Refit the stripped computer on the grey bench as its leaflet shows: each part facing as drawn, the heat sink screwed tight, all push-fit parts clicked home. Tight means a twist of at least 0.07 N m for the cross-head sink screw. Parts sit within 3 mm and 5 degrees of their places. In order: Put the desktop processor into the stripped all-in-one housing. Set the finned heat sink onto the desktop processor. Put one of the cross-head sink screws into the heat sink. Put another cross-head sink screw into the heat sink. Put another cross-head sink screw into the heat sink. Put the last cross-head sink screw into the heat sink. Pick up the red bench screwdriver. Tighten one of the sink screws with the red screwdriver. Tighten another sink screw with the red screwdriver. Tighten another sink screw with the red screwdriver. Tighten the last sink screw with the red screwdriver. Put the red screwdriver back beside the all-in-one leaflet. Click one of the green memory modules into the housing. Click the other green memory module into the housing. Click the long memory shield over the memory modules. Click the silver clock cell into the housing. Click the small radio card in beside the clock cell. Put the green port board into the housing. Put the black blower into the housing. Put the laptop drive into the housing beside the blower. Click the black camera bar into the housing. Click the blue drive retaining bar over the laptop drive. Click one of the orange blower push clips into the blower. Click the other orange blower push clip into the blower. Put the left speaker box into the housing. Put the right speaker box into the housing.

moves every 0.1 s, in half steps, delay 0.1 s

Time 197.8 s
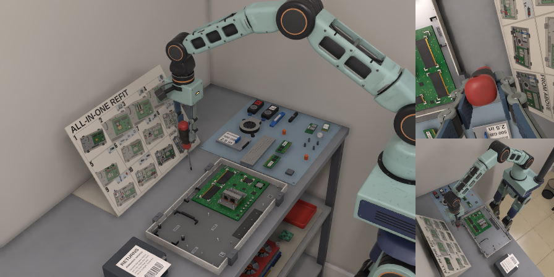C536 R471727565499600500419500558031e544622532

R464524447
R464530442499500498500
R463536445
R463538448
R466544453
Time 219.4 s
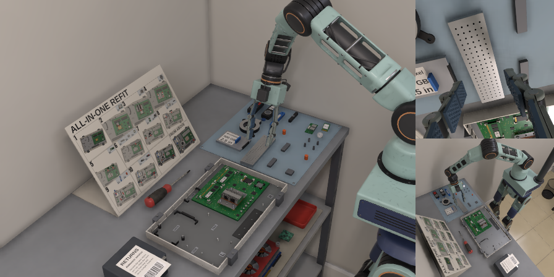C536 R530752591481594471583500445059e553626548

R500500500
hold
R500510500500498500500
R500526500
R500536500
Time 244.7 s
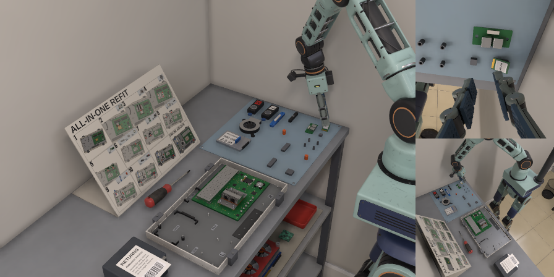C536 R587748613532595498504501600028e575616558

R506492508505442466500
R506496511507442467500
R506500511512442466500
R504504509516442468500
R500508507518444471500
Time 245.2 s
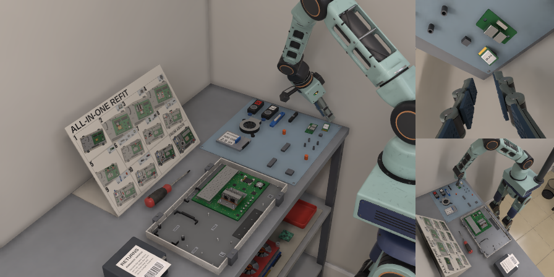C536 R589747616553580528451502587028e555620545

R499508506520448477500
R498508504520452480500e378604377
R498512501518460484500e387640365
R499520498514472489500
R499522498510484493500
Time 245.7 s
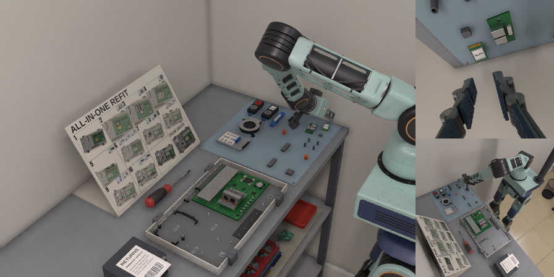C536 R589750617547563562419503559028e526650514

R498512501505492496500
hold
hold
hold
R503502498495512504500
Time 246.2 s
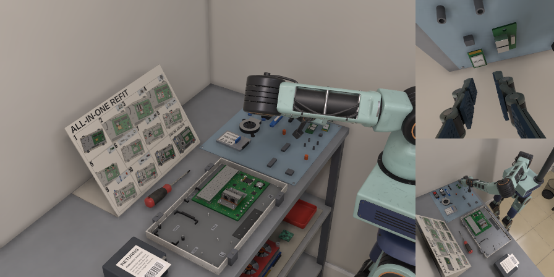C536 R589752617545560566416503554028e523660508

R503500498490524510500e560356625
R501494504487528513500e581358627
R503492500487530513500
R502492496485540517500
R502492499483550523500
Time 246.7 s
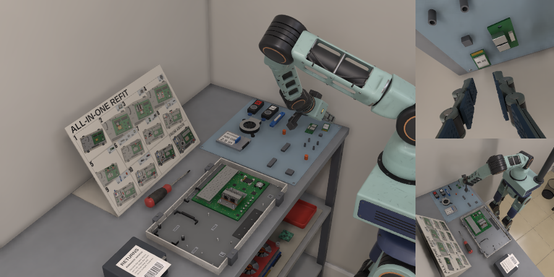C536 R589752616553569549431502572028e544628538

R502488499480556530500
R500488497481558532500
R499490496487558533500
R498492497491558534500
R496492495495558536500
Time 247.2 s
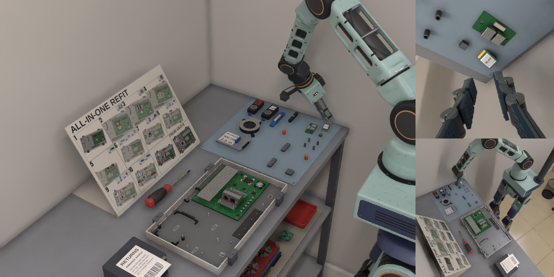C536 R589748615547588510476501597028e572617558

R498492494499560536500
R497496492503560533500
R494500492505558534500
R496504491510558533500
R497508492514558532500
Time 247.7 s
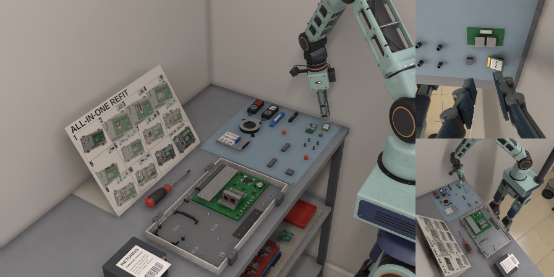C536 R587747614516598495531500595028e590611561

R496518495511544524500
R499526498508526514500
R500522497
R500508497501502502500
hold
